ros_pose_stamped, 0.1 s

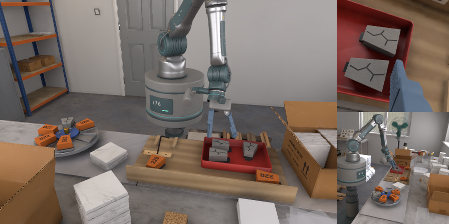R 383 367 880, 53 12 -84, 28 -96 4, 78. Base. Camera 1157 610 1353, -79 -44 -42, -49 87 -1
pose: {position: {x: 0.3831, y: 0.3673, z: 0.8803}, orientation: {x: -0.948, y: -0.139, z: -0.285, w: 0.023}}
gripper: {position: 0.0777}
base: {forward: 0.0000, left: 0.0000, turn_left: 0.000}

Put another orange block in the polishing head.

pose: {position: {x: 0.3843, y: 0.3670, z: 0.8877}, orientation: {x: -0.961, y: -0.149, z: -0.233, w: -0.007}}
base: {forward: 0.0001, left: 0.0000, turn_left: 0.000}
